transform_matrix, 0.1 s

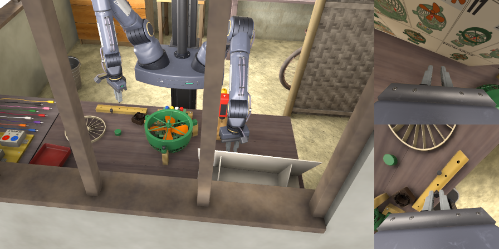R 292 -279 86, 0 0 -100, -71 -71 0, 13. L 582 278 93, 0 0 -100, 26 -97 0, 20. Base. Camera 1511 174 1085, -73 -7 -68, -10 99 1
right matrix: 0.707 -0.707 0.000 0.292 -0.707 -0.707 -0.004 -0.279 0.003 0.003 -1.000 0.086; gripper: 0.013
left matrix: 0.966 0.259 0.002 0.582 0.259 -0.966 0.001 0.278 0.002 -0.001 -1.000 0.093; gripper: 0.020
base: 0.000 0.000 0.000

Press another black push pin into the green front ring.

right matrix: 0.713 -0.701 -0.001 0.303 -0.701 -0.713 -0.004 -0.247 0.002 0.003 -1.000 0.108; gripper: 0.000
left matrix: 0.966 0.259 0.001 0.583 0.259 -0.966 0.002 0.278 0.002 -0.002 -1.000 0.092
